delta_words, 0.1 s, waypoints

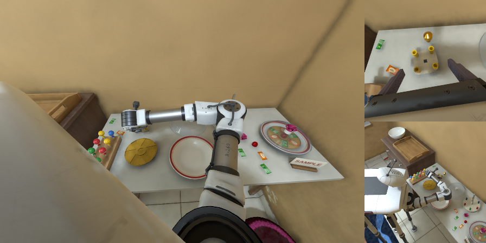R -238 487 477, -19 77 62, 96 0 29, 110. Base. Head 34 44. Camera 1332, 0 69 72, 100 0 0

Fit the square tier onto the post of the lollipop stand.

R left 3 down 12 away 9 tipaway 0 close 12 B500500500 E498500
